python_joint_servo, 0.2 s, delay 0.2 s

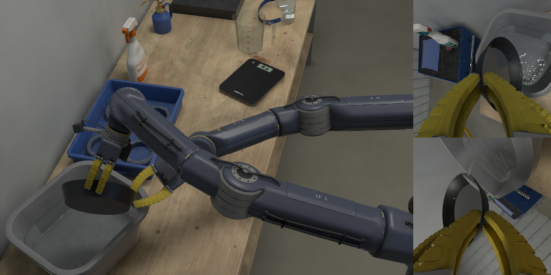R joints 79 -15 -80 41 -80 20 -77, 774 378 240, 42 88 -24, -77 20 -61, 4. L joints 109 25 -108 44 -142 113 -1, 818 450 353, 21 52 -83, 41 -82 -41, 3. Camera 15 1159 1554, 38 -59 -71, -86 -50 -5
right.servo_j([1.387, -0.259, -1.393, 0.722, -1.396, 0.353, -1.338])
right.gripper.move(0.004)
left.servo_j([1.910, 0.441, -1.880, 0.771, -2.483, 1.971, -0.025])
left.gripper.move(0.003)

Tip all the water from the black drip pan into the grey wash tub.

right.servo_j([1.319, -0.220, -1.337, 0.792, -1.367, 0.223, -1.205])
right.gripper.move(0.000)
left.servo_j([1.914, 0.287, -2.032, 0.650, -2.468, 1.984, -0.110])
left.gripper.move(0.000)
